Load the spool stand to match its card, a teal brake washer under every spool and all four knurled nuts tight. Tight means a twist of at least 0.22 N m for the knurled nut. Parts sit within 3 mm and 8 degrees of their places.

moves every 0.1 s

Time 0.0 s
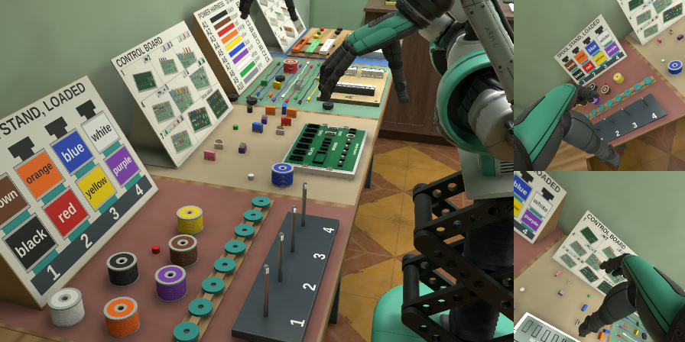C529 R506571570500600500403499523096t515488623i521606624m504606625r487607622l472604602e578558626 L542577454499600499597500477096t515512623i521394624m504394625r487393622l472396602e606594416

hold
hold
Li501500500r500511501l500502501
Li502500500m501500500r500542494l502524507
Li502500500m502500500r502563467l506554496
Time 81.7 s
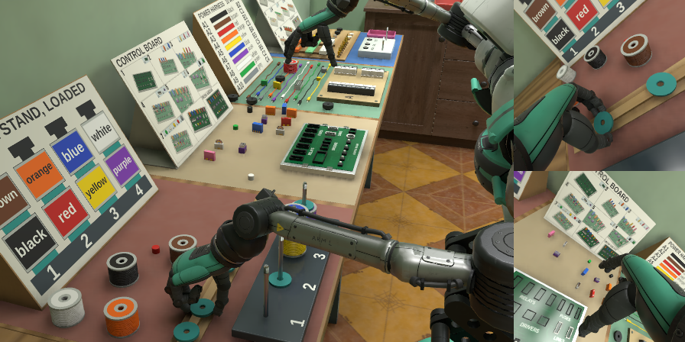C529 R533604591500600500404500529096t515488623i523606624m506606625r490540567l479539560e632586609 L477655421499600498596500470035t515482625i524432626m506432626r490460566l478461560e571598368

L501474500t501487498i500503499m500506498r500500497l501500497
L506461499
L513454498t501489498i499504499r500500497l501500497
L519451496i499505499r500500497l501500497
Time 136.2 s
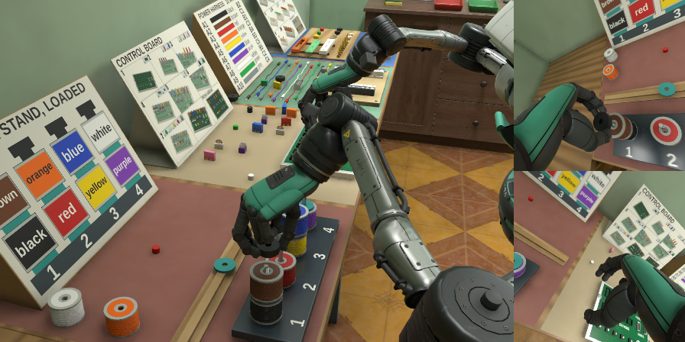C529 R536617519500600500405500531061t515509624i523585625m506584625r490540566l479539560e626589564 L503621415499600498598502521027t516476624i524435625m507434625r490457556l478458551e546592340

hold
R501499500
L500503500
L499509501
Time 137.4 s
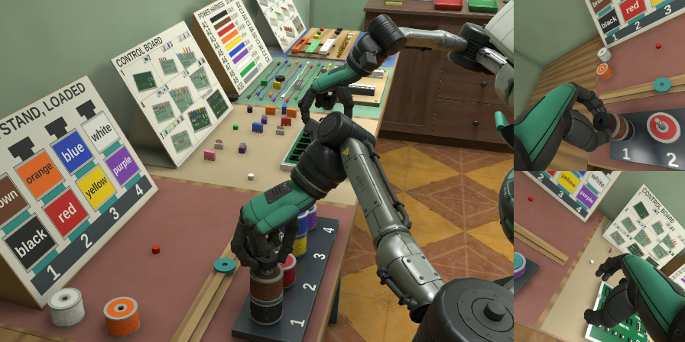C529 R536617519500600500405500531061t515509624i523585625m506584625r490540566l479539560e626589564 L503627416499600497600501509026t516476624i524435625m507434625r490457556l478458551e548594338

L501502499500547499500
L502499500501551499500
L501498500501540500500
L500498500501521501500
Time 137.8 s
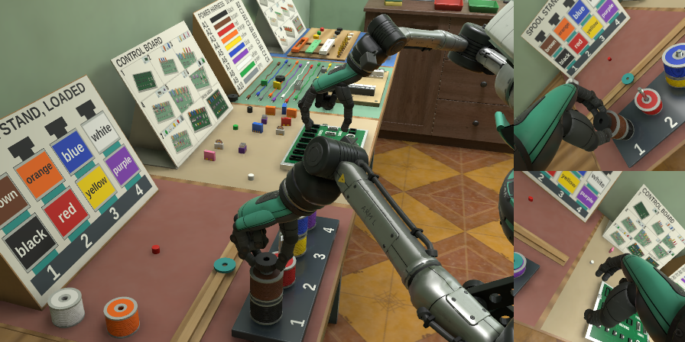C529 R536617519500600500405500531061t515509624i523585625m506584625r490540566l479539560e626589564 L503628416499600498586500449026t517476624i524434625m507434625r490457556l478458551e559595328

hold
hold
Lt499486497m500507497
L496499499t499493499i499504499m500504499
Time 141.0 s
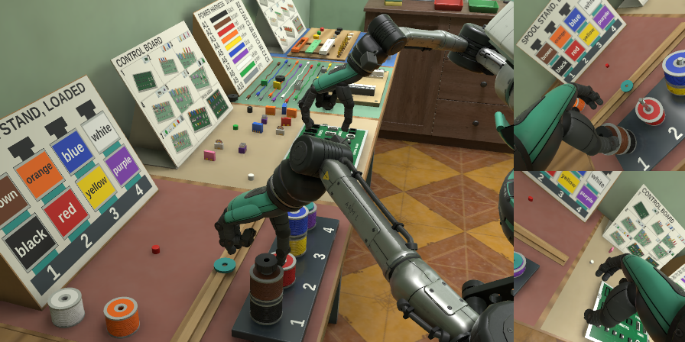C529 R537617519500600500405500531061t515509624i523585625m506584625r490540566l479539560e626589564 L499628420498600498585501447065t523494625i523414625m506414625r490459566l478461560e555595331

L489500485t493505500
L483500492t492501500
L480500500t492496500
L481500508t493491500
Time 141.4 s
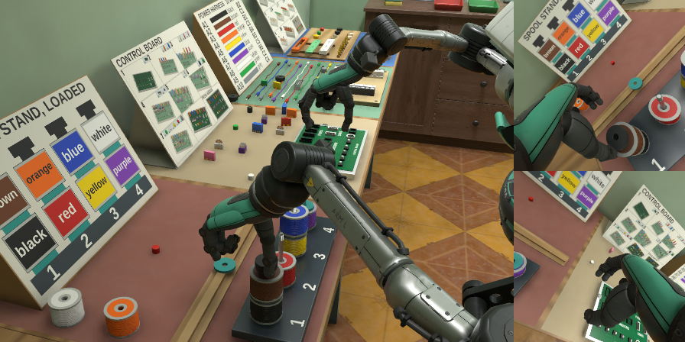C529 R537617519500600500405500531061t515509624i523585625m506584625r490540566l479539560e625589564 L492629417498600498585501447073t511503624i523414625m506414625r490459566l478461560e555595331

L486500515t498488500
L494500519t503488500
L504500519t506490501
L513500515t508495501
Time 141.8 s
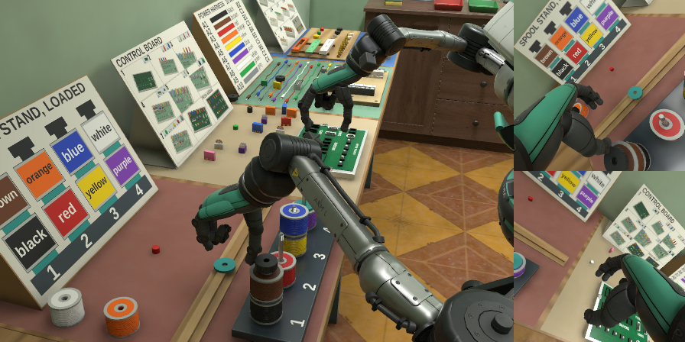C529 R536617519500600500405500531061t515509624i523585625m506584625r490540566l479539560e625589564 L491629424498600498585501447058t511487624i523414625m506414625r490459566l478461560e549596336

L518500508t507499501
L520501499t505503501
L518501490t503505500
L513500485t500507500
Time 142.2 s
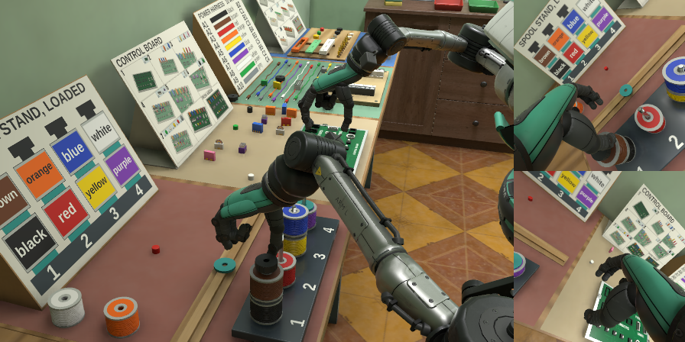C529 R536617520500600500405500531061t515509624i523585625m506584625r490540566l479539560e626589564 L498629423498600498585501447057t521486624i523414625m506414625r490459566l478461560e551596334

L506499481t497508500
L497499481t494508500
L488500484t492506500
L482500491t491502499
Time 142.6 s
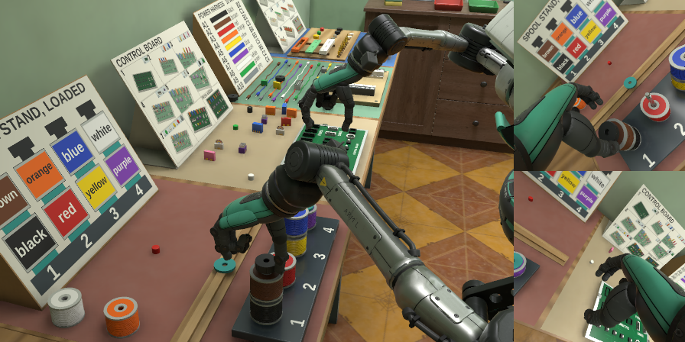C529 R537617519500600500405500531061t515509624i523585625m506584625r490540566l479539560e626589564 L497629417498600498585501447071t519500624i523414625m506414625r490459566l478461560e556596330

L479499500t491497500e492498507
L480499508t494493500e488498510
L485499516t499491500
L494500519t503490501
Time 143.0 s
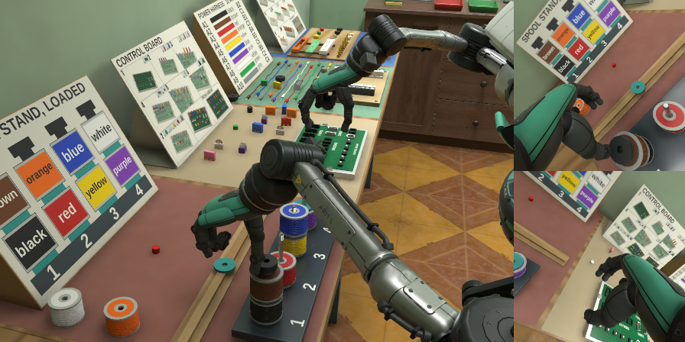C529 R536617519500600500405500531061t515509624i523585625m506584625r490540566l479539560e625589564 L490629420498600498585500447067t506496623i523414625m506414625r490459566l478461560e552595333

L503500519t506491501
L512500515t509495501
L518500509t509499501
L520500500t509504501
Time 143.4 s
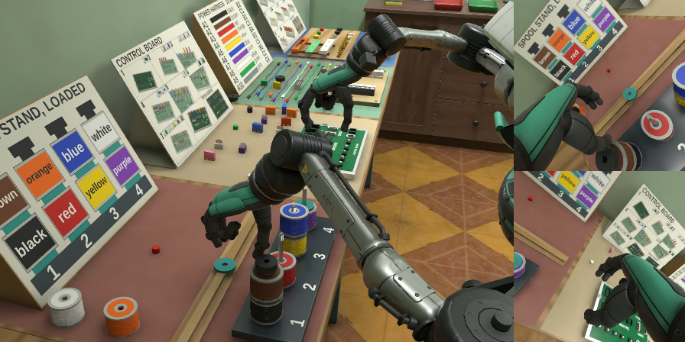C529 R536617520500600500405500531061t515509624i523585625m506584625r490540566l479539560e626589564 L494629426498600498585501447055t515484624i523414625m506414625r490459566l478461560e549596336

L519501491t506507500
L514501484t502509500
L506500481t498508500
L500500484t495507500
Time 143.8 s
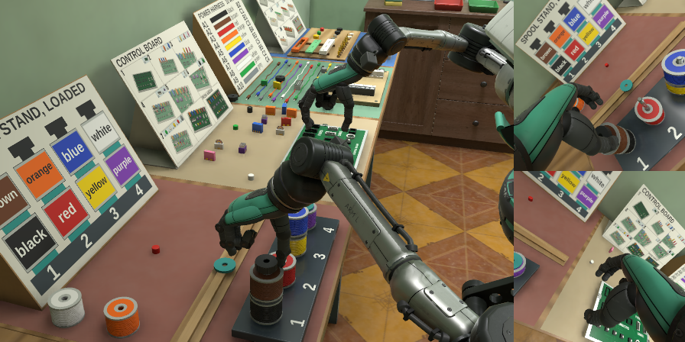C529 R537617519500600500405500531061t515509624i523585625m506584625r490540566l479539560e626589564 L499629420498600498585501447063t522493625i523414625m506414625r490459566l478461560e555595331

L499500491t493505500
Lt493502499
L499499500t495500499
Lt498498500
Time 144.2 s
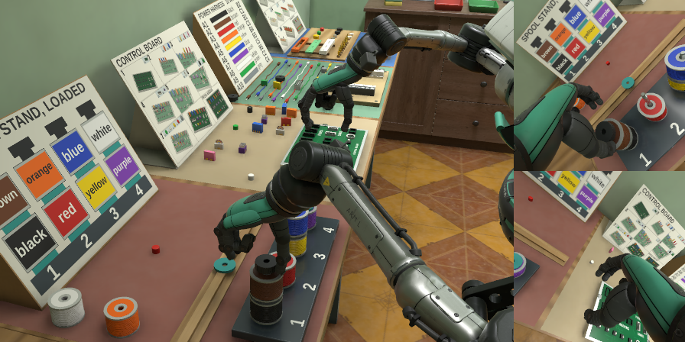C529 R536617519500600500405500531061t515509624i523585625m506584625r490540566l479539560e626589564 L499629418498600498585501447067t515497624i523414625m506414625r490459566l478461560e556595330

L496499498t499497500
L490499494t499496501
L484500494t499494501
L479500500t498492501
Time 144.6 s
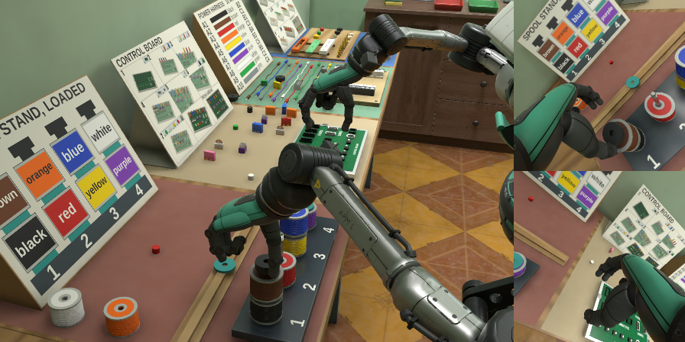C529 R537617519500600500405500531061t515509624i523585625m506584625r490540566l479539560e626589564 L494629416498600498585501447071t514500624i523414625m506414625r490459566l478461560e556595330

L481500509t499489500
L486500516t502487501
L494500520t505489501
L504500520t507492500e490497510
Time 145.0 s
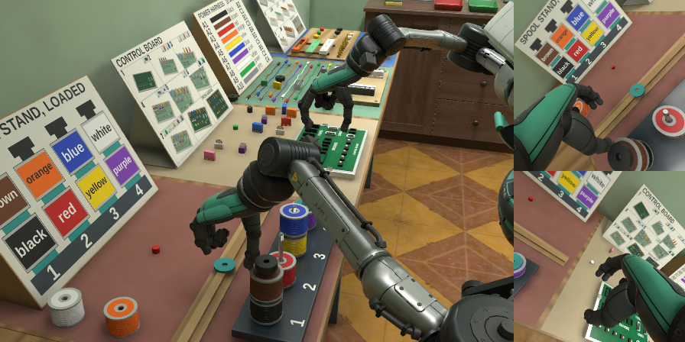C529 R536617519500600500405500531061t515509624i523585625m506584625r490540566l479539560e625589564 L490629423498600498585500447059t513488625i523414625m506414625r490459566l478461560e550596335

L513500515t506498500
L518499507t501504500
L519501499t499506500
L517501491t499507500
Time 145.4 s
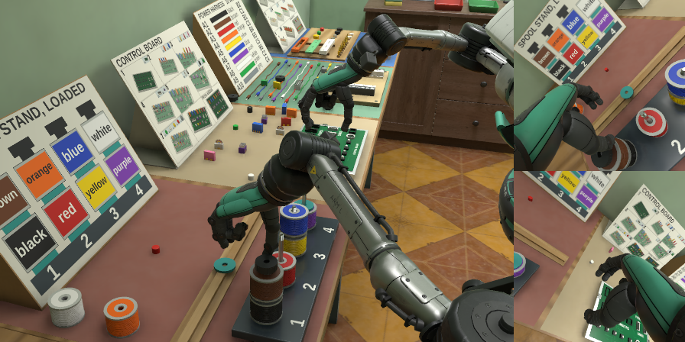C529 R536617520500600500405500531061t515509624i523585625m506584625r490540566l479539560e626589564 L497629425498600498585501447057t518487624i523414625m506414625r490459566l478461560e550595335

L513501484t498508500
L506500479t496509500
L497500479t494507499
L488499483t493504499
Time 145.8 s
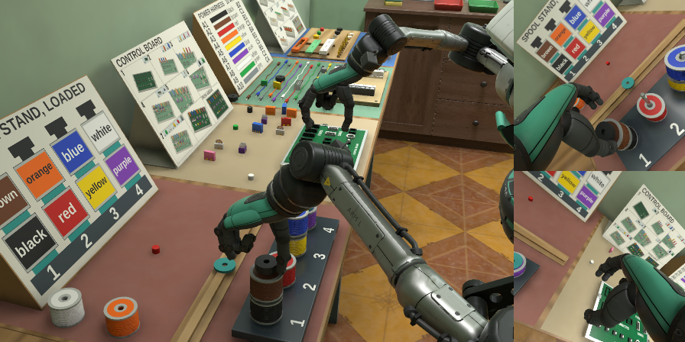C529 R537617519500600500405500531061t515509624i523585625m506584625r490540566l479539560e626589564 L498629417498600498585501447068t516497624i523414625m506414625r490459566l478461560e556595330

L482499491t494500499
L479500500t497498500
L482500510t499497500
L487499517t501496501
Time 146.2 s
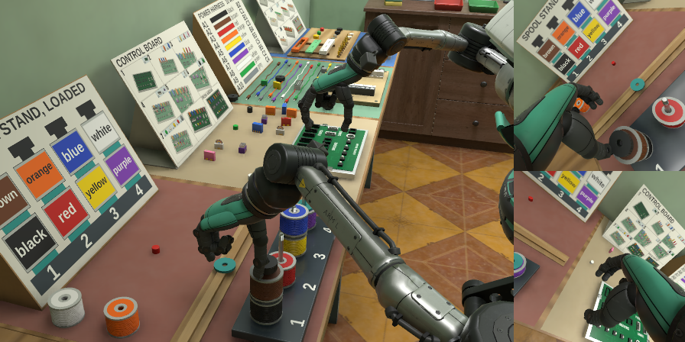C529 R536617519500600500405500531061t515509624i523585625m506584625r490540566l479539560e626589564 L490629418498600498585500447068t509498623i523414625m506414625r490459566l478461560e554596332

L495499520t504495501
L504500520t506494501
L513500516t509497501
L521501509t509501501
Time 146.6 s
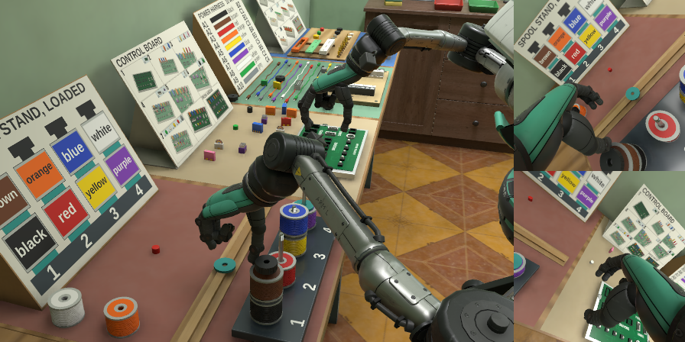C529 R536617520500600500405500531061t515509624i523585625m506584625r490540566l479539560e626589564 L492629426498600498585501447057t512487624i523414625m506414625r490459566l478461560e549596336

L523501500t508504500
L521501490t504506500
L514500483t501506500
L506499480t499504500
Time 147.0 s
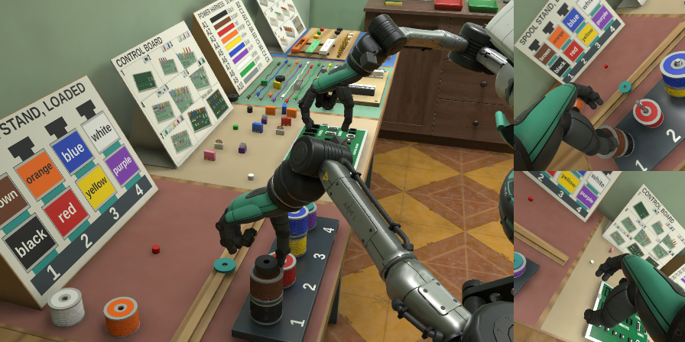C529 R536617519500600500405500531061t515509624i523585625m506584625r490540566l479539560e626589564 L499630421498600498585501447064t520493625i523414625m506414625r490459566l478461560e554596332

L496499482t497503500
L488499485t495501500
L482499492
L479499501t495496500e491498507
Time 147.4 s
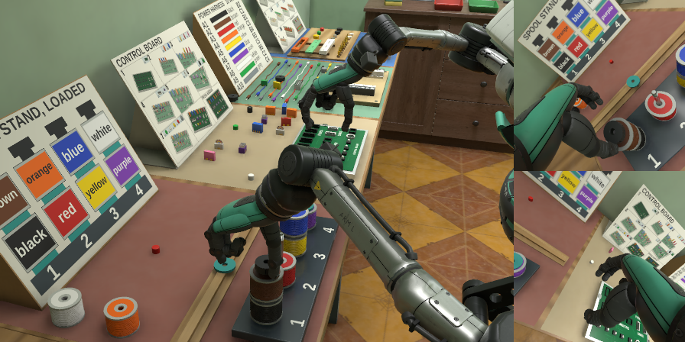C529 R537617519500600500405500531061t515509624i523585625m506584625r490540566l479539560e626589564 L494629416498600498585500447072t517501624i523414625m506414625r490459566l478461560e557596329

L480500510t496493500
L485500517t497488500
L494500521t502488500
L504500522t506491500
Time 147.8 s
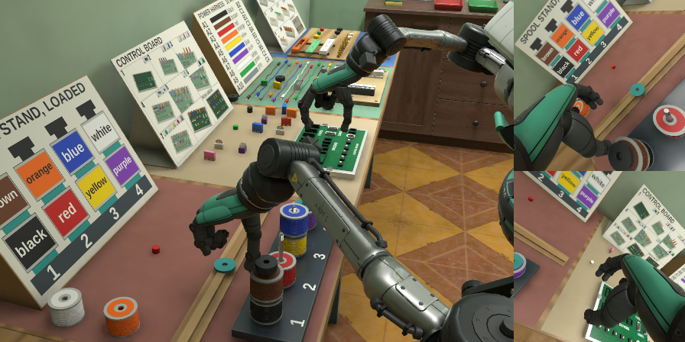C529 R536617519500600500405500531061t515509624i523585625m506584625r490540566l479539560e625589564 L489629422498600498585500447060t510490624i523414625m506414625r490459566l478461560e551596335

L514500517t507496500
L520500509t506500501
L521500499t502504501
L518500490t500505501
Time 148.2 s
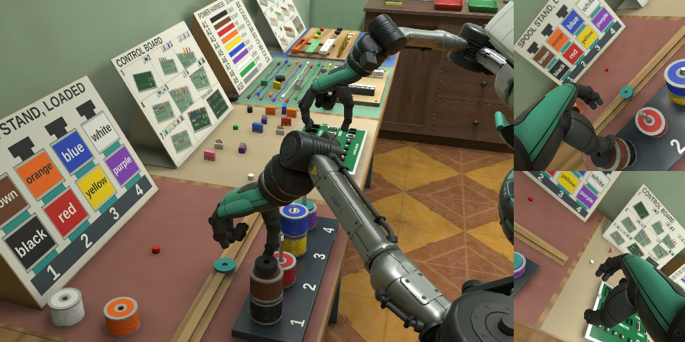C529 R536617519500600500405500531061t515509624i523585625m506584625r490540566l479539560e626589564 L497629425498600498585501447059t517488624i523414625m506414625r490459566l478461560e550596335

L513500484t498507500
L506500480t496507500
L500499482t495507499
L498499490t494504499
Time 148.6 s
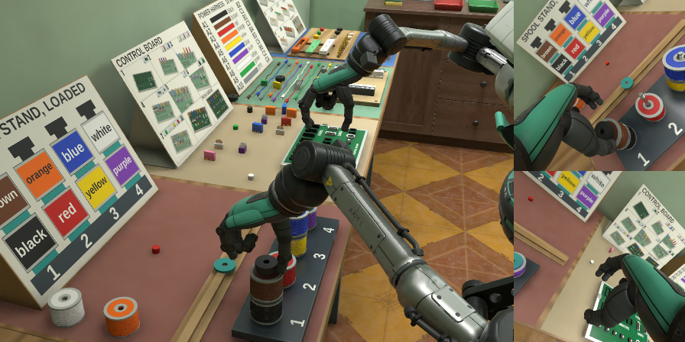C529 R537617519500600500405500531061t515509624i523585625m506584625r490540566l479539560e626589564 L499629418498600498585501447066t516495624i523414625m506414625r490459566l478461560e556595330

Lt496501500
Lt499499500
Lt501497500
L505499497500488500500t502493500i500506500m500506500
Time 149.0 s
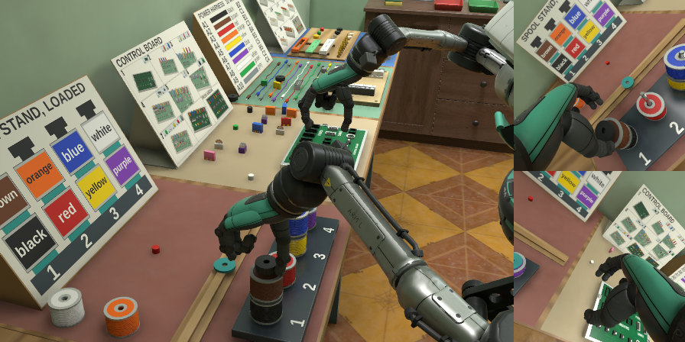C529 R536617519500600500405500531061t515509624i523585625m506584625r490540566l479539560e626589564 L499629418498600498586501449065t514494624i523414625m506414625r490459566l478461560e557595329

L512499493500466500500t501499500i500512500m500511500
L514499493500451500500t501495500i500502500m500502500r500500499e482495516
L507499497500446500500t501490500i500502500m500502499r500500497l501499498
L501499500499446500500t500497500i500502500m500503500r500501500l501500500
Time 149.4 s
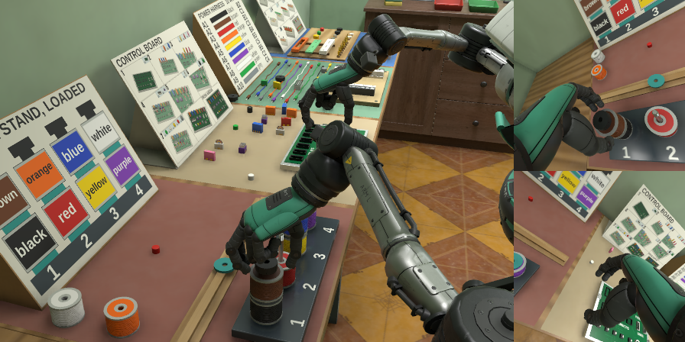C529 R537617519500600500405500531061t515509624i523585625m506584625r490540566l479539560e626589564 L503629416499600499599501516050t515486624i523421625m506421625r490460565l479461558e550594335

L500500501499449500500t500495500i500505500r500500501e465497543
L500500501499457500500t500496500i500504500m500504500l500500501e475483536
L501499501499475500500m500502500
L501498500t500499500
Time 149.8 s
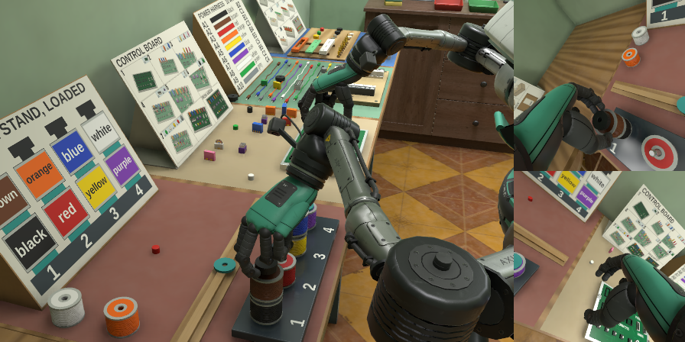C529 R536617519500600500405500531061t515509624i523585625m506584625r490540566l479539560e626589564 L503629416499600499579501562041t515482624i523426625m506425625r490460566l479461559e540590348

L501500499499499500500t500494499i500504499m500504499r500500498l500500499
Lt500501500i501500500m500500501r500501500l501500500
Lt500501500i500499500m500500501r500500501
L500500500500499500500t500497501i500504501m500504501r500500501l500500501e500495501
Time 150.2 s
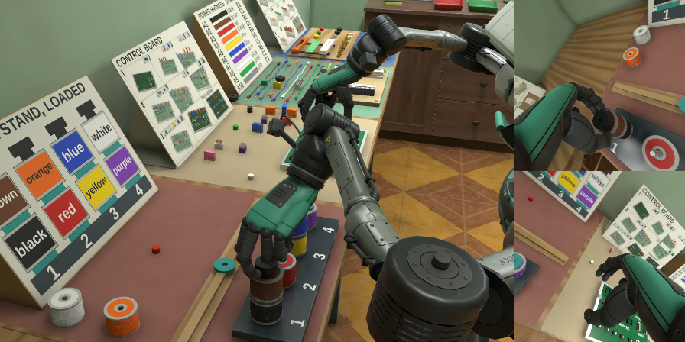C529 R536617519500600500405500531061t515509624i523585625m506584625r490540566l479539560e626589564 L503629416499600498578502562040t515481624i524426625m506426626r490460566l479461559e540590349

L500500499500498500500t500489500i500510500m500506499e500493502
L500499499500500500500i500505500m500506499e501494500
L500499500500507500500t500496500i500501500m500506500e504494495
L501499500500524500500t500495499i499505499m500503499r500500499l500500499e514494480
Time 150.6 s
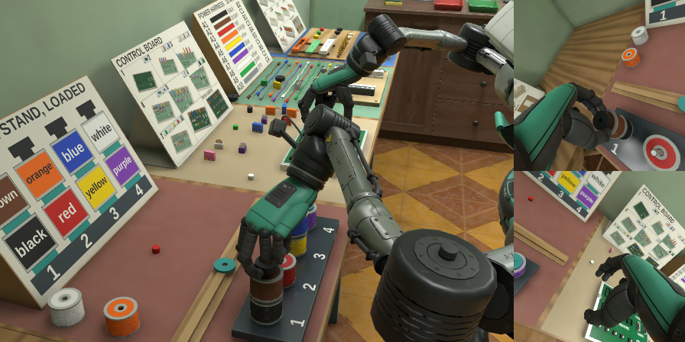C529 R536617519500600500405500531061t515509624i523585625m506584625r490540566l479539560e626589564 L503629416499600498583502556028t515475625i524431626m506432626r490460566l478461560e540587348

L501500500500539500500t501486496i499511497m500507497r500500497l501500497
L501500500500545500500t501484495i499511497m500507496
L500499500500546500500t500483495i498511497m500508497r500500497l501499497
L500499501501547500500t498481494i498512497m500508497r500500497l501500497
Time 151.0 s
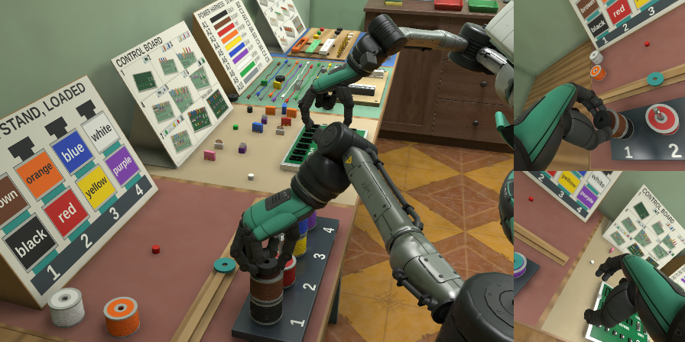C529 R536617519500600500405500531061t515509624i523585625m506584625r490540566l479539560e626589564 L503629415499600497600501494025t519473624i524432625m505434625r490460563l479460556e551589334

L500499501501547500500t497479493i498514496m500509497r500500497l500500498
L501499501501547500500t497478493r500500497l500500498
L501499501501547500500t495479493r500500497l500500498
L500499501501547500500t493479493l500499498
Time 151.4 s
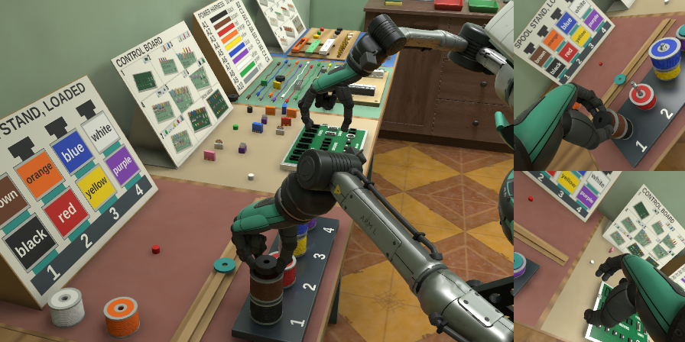C529 R536617519500600500405500531061t515509624i523585625m506584625r490540566l479539560e626589564 L503630415499600498573500432024t522472624i523433625m505434625r490460559l479460553e562592326

L500499500501544500500t491479493r500499498l500499498
L499499500501538501500
L499499500500529501500t487480493i499511497r500499498l500499499
L500499500500516500500t484480493r500499499l500499499
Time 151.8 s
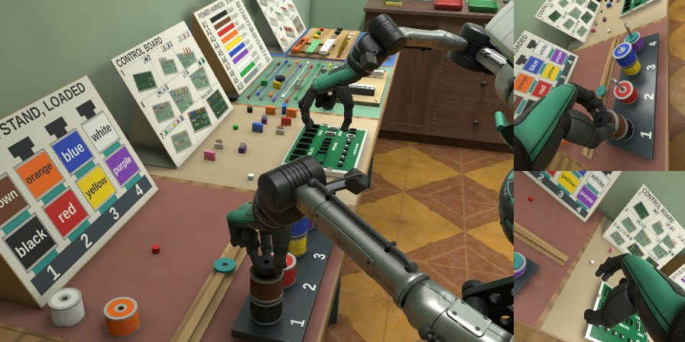C529 R536617519500600500405500531061t515509624i523585625m506584625r490540566l479539560e626589564 L503630415497600499534500406021t526471624i524434625m504435624r490459557l478459552e561593326

L500499500
Lt482480493i499510497m502508497r499499499
Lt484481493i499507498r499499499
L496499498500501500500t494488497i499504499m501506498r500499500
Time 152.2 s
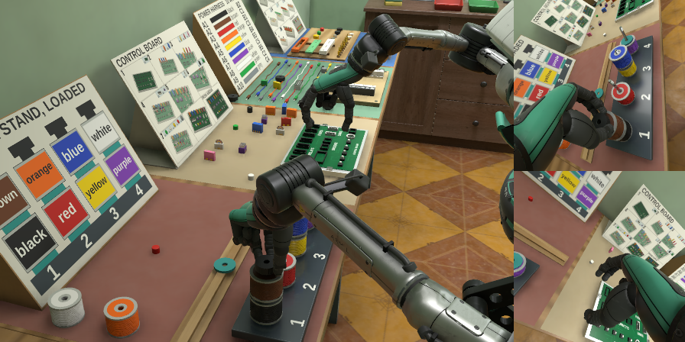C529 R537617519500600500405500531061t515509624i523585625m506584625r490540566l479539560e626589564 L504630416498600500531501405021t523471624i524437625m506434625r490458556l478458551e561593326

L496499498499502500500t498497500i500501500m499502500r501500500
L497499498499502500500t500501500i500499500m499500500
Lt499501500i500499500m499499500r500501500
L498496498499498500500t498502500i500498500m500498500
